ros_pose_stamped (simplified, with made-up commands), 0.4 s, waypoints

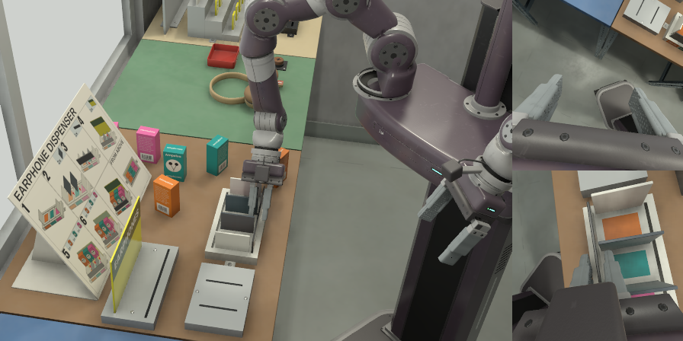R 348 -245 880, 43 42 -79, 70 -72 0, 20. L 327 204 1164, 38 -21 -90, -48 -88 0, 94. Base. Camera 1106 651 1958, -50 -60 -63, -79 61 5
right_pose: {position: {x: 0.3482, y: -0.2455, z: 0.8799}, orientation: {x: -0.877, y: -0.358, z: -0.297, w: 0.121}}
right_gripper: {position: 0.0204}
left_pose: {position: {x: 0.3274, y: 0.2037, z: 1.1638}, orientation: {x: 0.944, y: -0.242, z: 0.215, w: 0.057}}
left_gripper: {position: 0.0940}
base: {forward: 0.0000, left: 0.0000, turn_left: 0.000}

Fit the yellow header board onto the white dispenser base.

right_pose: {position: {x: 0.3421, y: -0.2514, z: 0.8912}, orientation: {x: -0.877, y: -0.358, z: -0.297, w: 0.120}}
left_pose: {position: {x: 0.3276, y: 0.2038, z: 1.1637}, orientation: {x: 0.944, y: -0.242, z: 0.216, w: 0.057}}
